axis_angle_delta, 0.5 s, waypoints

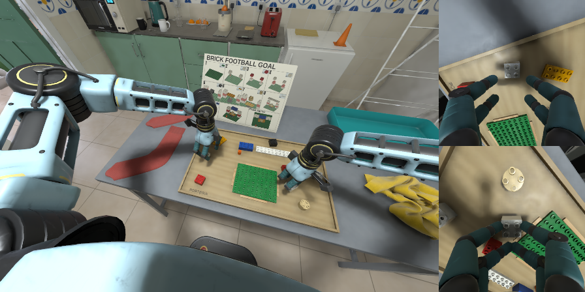R 404 -174 50, 0 0 -100, -67 74 0, 25, tips 19 -21 130, 19 20 130, -19 5 126, -19 -5 126. L 448 145 70, -1 0 -100, 95 -31 0, 44, tips 19 30 131, 19 -30 131, -19 -30 131, -19 30 131. Base. Camera 126 18 547, 59 15 -79, 24 -97 0

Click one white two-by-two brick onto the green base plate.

right position: 1.4 5.6 1.1; rotation: 0.01 0.01 1.00 41.5; gripper: 1.0; thumb: 0.0 2.4 -1.0; index: 0.0 -3.6 -1.9; middle: 0.0 -1.9 -1.2; ring: 0.0 1.9 -1.2
left position: 0.0 0.0 0.0; gripper: 4.4; thumb: 0.0 0.0 0.0; index: 0.0 -0.1 0.0; middle: 0.0 -0.1 0.0; ring: 0.0 0.1 0.0
base: 0.0 0.0 0.0
